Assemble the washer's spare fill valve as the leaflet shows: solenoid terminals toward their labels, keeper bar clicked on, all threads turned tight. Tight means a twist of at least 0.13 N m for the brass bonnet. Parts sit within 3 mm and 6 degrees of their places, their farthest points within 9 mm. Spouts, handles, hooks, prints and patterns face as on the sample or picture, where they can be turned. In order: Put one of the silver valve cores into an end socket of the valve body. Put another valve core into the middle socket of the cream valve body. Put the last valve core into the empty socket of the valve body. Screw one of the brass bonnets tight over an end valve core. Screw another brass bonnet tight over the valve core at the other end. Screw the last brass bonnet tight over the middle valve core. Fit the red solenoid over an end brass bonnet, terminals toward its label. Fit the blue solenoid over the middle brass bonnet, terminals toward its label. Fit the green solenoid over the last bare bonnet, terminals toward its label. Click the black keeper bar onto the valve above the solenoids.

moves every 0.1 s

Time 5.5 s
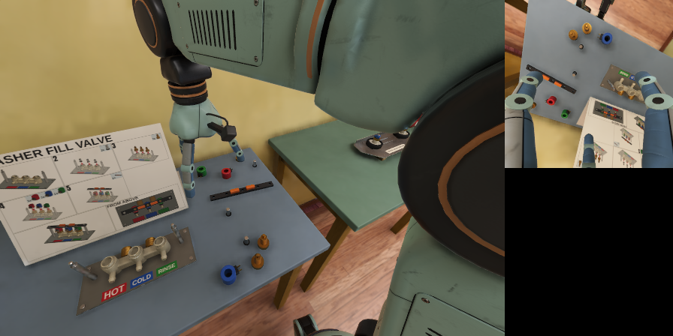C541 R475567323501600499406500466142t500418647i571541647m429541647e537512264

hold
hold
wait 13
R500502501t500509500i492495500m508495500
R501505502t500512500i490494500m510494500
R501506502t500511500i490495500m510495500
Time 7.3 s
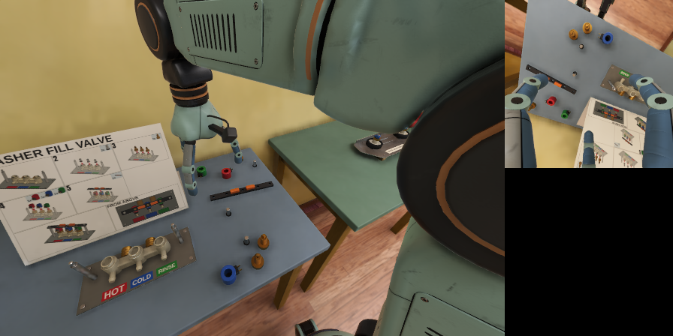C541 R475568324501600499406500466127t500428647i562536647m438536647e537512264

R500506502t500508499i491495499m509495499
R500506502t500506500i491495500m509495500
R501506502t500505500i491494500m509494500
R501509504t500506500i490494500m510494500
R501513505t500507500i490494500m510494500
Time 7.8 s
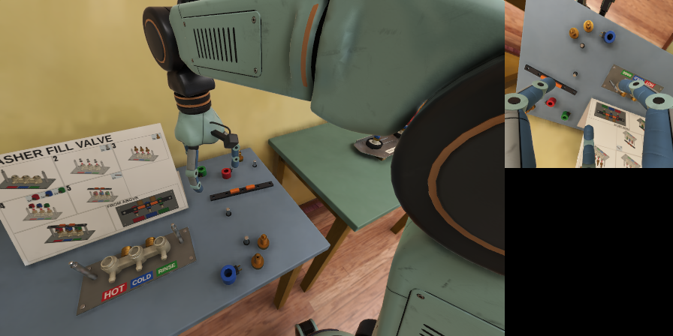C541 R476572325501600499406500466100t500438647i549528647m451528647e537512265

R502515505t500508500i490495500m510495500
R502516506t500508500i490494500m510494500
R502517506t500508500i490494500m510494500
R501518506t500508500i490494500m510494500
R501518507t500508500i489494500m511494500
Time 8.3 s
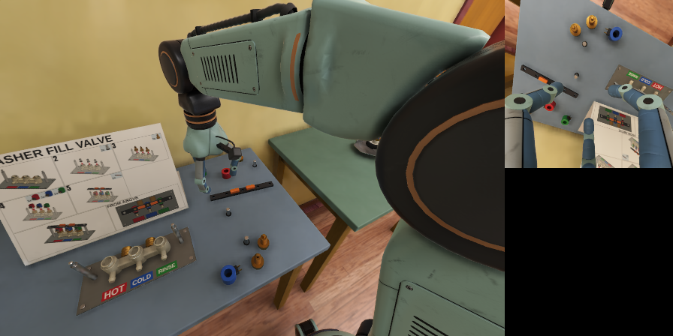C541 R477582329501600499406500466069t500450647i534520647m466520647e536513266

R502518507t500511500i489494500m511494500
R502518507t500512500i489494500m511494500
R502518506t500512500i493496500m507496500
R502518506t500512500i495497500m505497500
R502518507t500513500i496498500m504498500
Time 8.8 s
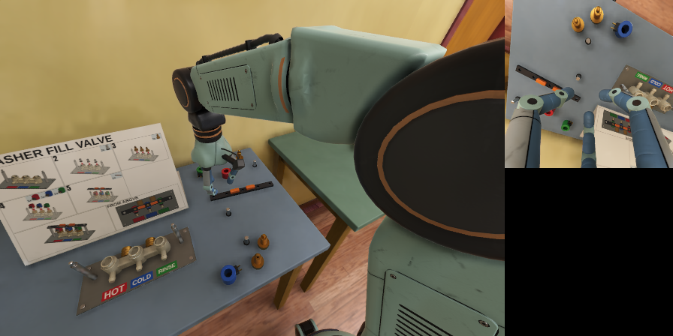C541 R478592332501600499406500466039t500468647i522513647m478513647e535514269

R501518507t500503499i495497498m505497498
R501518506t500513495i481489491m519489491
R502518507t500504499i495497498m505497498
R502517507t500515496i486492493m514492493
R502518506t500498502i510506504m490506504
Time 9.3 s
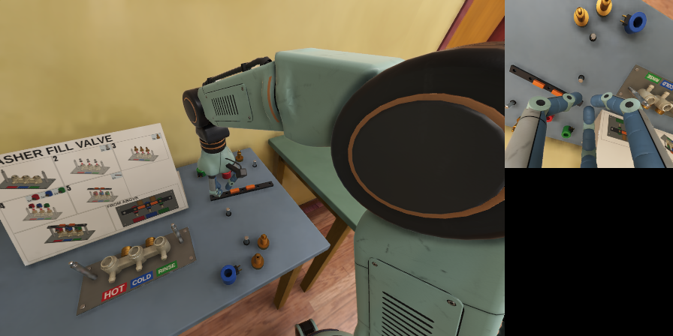C541 R478602336501600499406500466008t500483644i508505641m492505641e532516272

R502518506t500497502
R502518507t500494503
R501518507i505503502m495503502
R501518507
R502516506
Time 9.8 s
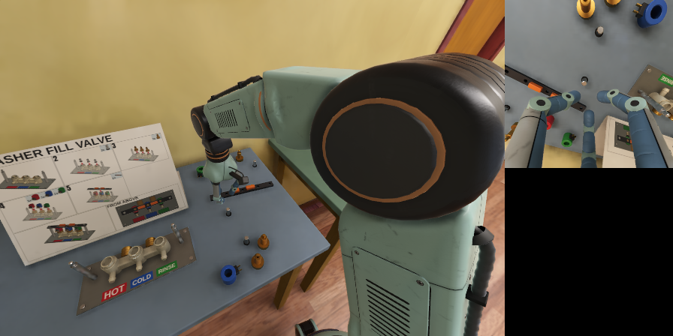C541 R479612340501600499406500466029t500477647i520511646m480511646e530518276

R502516505
R501514505
R501513504
R501512503
R501511503
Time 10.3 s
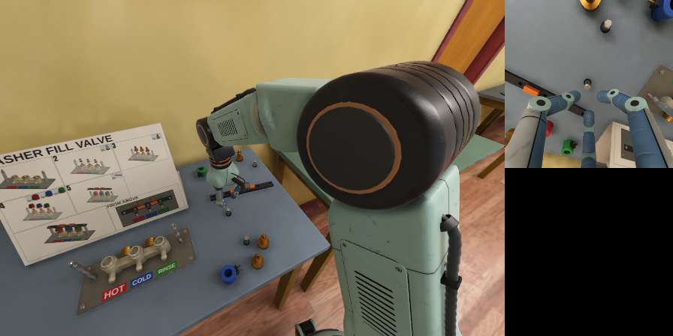C541 R480619342500600499406500466029t500477647i520512646m480511646e528520280

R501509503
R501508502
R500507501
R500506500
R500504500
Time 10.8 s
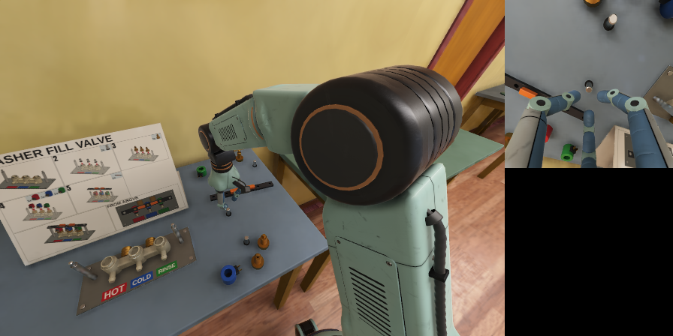C541 R480623342500600499406500466029t500477647i520512646m480511646e527521282

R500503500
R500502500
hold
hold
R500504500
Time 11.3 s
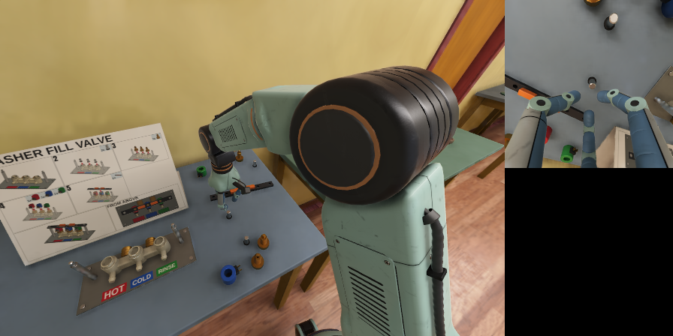C541 R480624343500600499406500466029t500477647i520512646m480511646e527521282

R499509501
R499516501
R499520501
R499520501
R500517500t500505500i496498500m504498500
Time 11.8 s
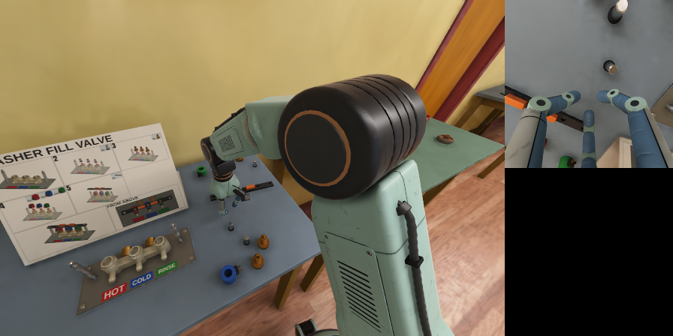C541 R480633343500600499406500466029t500477647i520511646m480511646e525524285

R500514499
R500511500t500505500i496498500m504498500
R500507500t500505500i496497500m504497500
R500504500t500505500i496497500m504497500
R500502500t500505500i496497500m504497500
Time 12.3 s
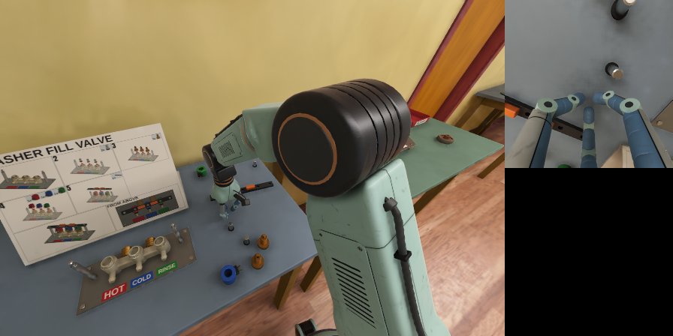C541 R480637343500600499406500466014t500486647i514508647m486508647e523525287

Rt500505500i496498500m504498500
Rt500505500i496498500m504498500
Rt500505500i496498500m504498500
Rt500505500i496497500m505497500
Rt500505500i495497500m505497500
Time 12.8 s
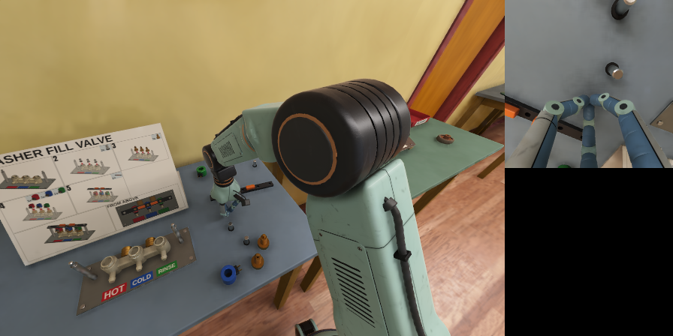C541 R480637343500600499406500466001t500493647i508505647m492505647e523525287

Rt500494500i504502500m496503500
R500497497t500484499i512507499m488507499
R502492492
R504484485
R505478480
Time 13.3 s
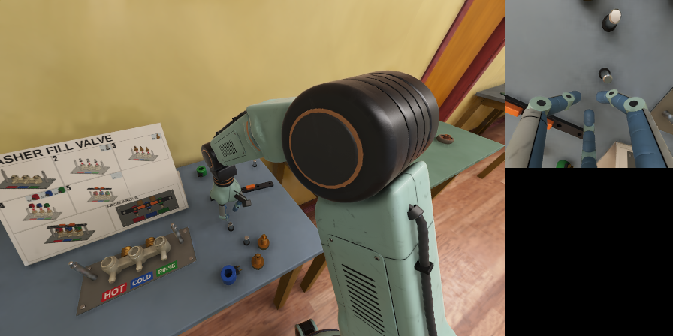C541 R481632338500600500406500466028t500478646i519511646m481511646e525522283

R505476479
R504478479
R503484482
R503491486
R502498492
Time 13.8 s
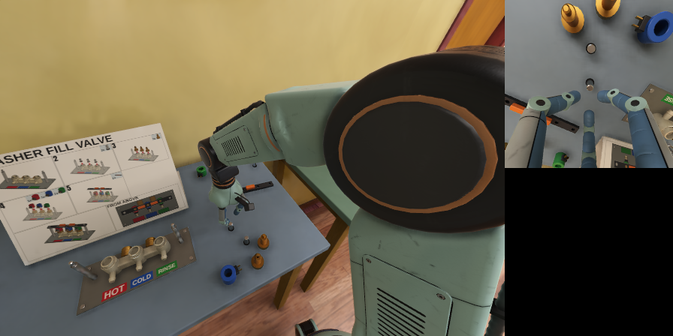C541 R483624329500600500406500466029t500477646i520511646m480512646e531516274

R501503496
hold
R500502500
hold
R500500500
R500501500
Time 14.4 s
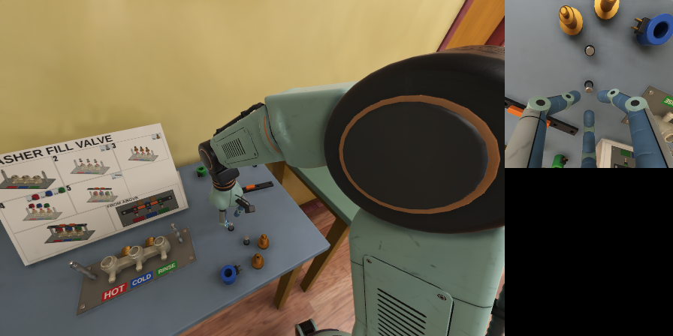C541 R483625328500600499406500466029t500477646i520511646m480512646e532516273

R500506500
R500512500
R500517500
R501521500t500504500i496498500m504498500
R501519500
